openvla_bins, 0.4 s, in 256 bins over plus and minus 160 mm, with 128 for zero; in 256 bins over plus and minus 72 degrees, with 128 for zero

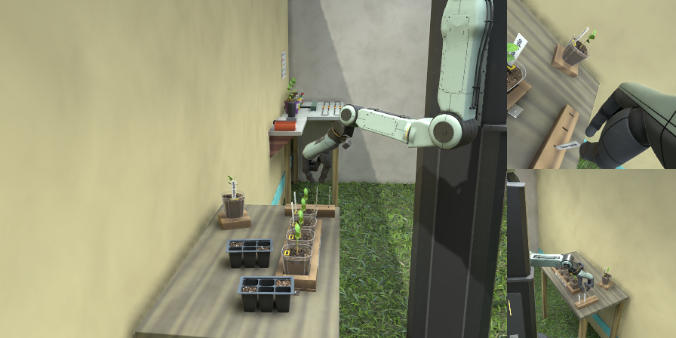R 220 33 1690, 9 88 47, -96 -4 27, 2, tips 19 41 148, 21 71 150, 8 53 89, -14 49 79. Base. Camera 633, -3 -96 -27

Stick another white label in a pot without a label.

128 148 133 128 128 128 7 128 128 128 128 128 128 128 128 128 128 128 128 128 128 128
